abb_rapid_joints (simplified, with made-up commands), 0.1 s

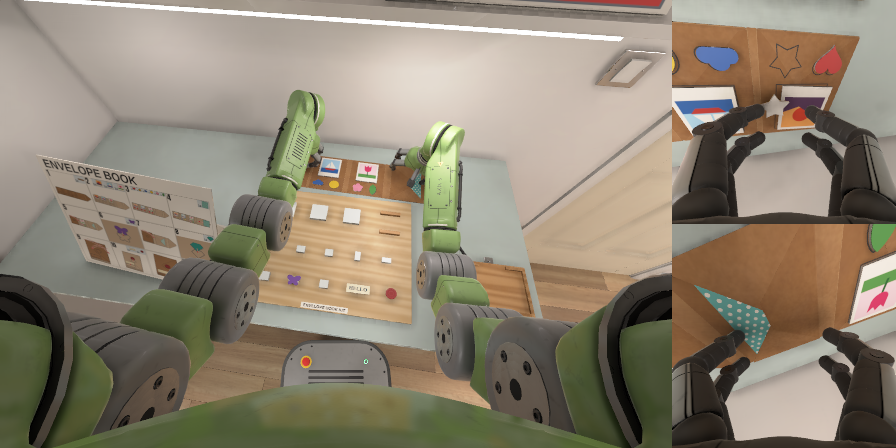R joints 6 19 19 73 152 103 79, 678 -244 33, 45 2 -89, 40 89 22, 87, tips 18 -51 146, 18 51 146, -18 51 146, -18 -51 147. L joints -13 41 16 43 136 103 62, 724 108 45, 30 15 -94, 12 97 19, 45, tips 18 31 147, 18 -30 147, -18 -31 147, -18 30 147. Torso joints 682. Base. Head 0 60. Camera 101 0 691, 50 0 -87, 0 -100 0
T_ROB_R: MoveAbsJ [6.2,19.3,19.4,72.9,152.1,102.7,79.5], v10, fine, tool0;
T_ROB_R: g_MoveTo 86.6;
T_ROB_R: Set_thumb [18.4,-51.1,146.1];
T_ROB_R: Set_index [18.4,51.5,146.4];
T_ROB_R: Set_middle [-18.4,50.7,146.3];
T_ROB_R: Set_ring [-18.4,-50.9,146.6];
T_ROB_L: MoveAbsJ [-12.6,41.5,16.4,42.7,135.9,102.6,61.7], v10, fine, tool0;
T_ROB_L: g_MoveTo 44.6;
T_ROB_L: Set_thumb [18.2,30.6,146.8];
T_ROB_L: Set_index [18.4,-30.0,146.6];
T_ROB_L: Set_middle [-18.4,-30.5,146.7];
T_ROB_L: Set_ring [-18.4,30.4,146.8];
Set_torso [681.8];
Set_base [0.0,0.0,0.0];
Set_head [-0.1,60.1];

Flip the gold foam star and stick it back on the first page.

T_ROB_R: MoveAbsJ [6.4,19.2,19.1,72.8,152.8,102.0,79.6], v30, fine, tool0;
T_ROB_R: g_MoveTo 87.9;
T_ROB_R: Set_thumb [18.7,-52.2,146.9];
T_ROB_R: Set_ring [-18.4,-50.9,146.5];
T_ROB_L: MoveAbsJ [-11.9,41.6,17.0,42.8,135.6,103.6,60.4], v50, fine, tool0;
T_ROB_L: g_MoveTo 45.0;
T_ROB_L: Set_thumb [18.2,30.7,146.8];
T_ROB_L: Set_index [18.4,-30.2,146.7];
T_ROB_L: Set_middle [-18.4,-30.3,146.7];
T_ROB_L: Set_ring [-18.4,30.3,146.8];
Set_base [0.0,0.1,0.0];
Set_head [0.0,60.1];
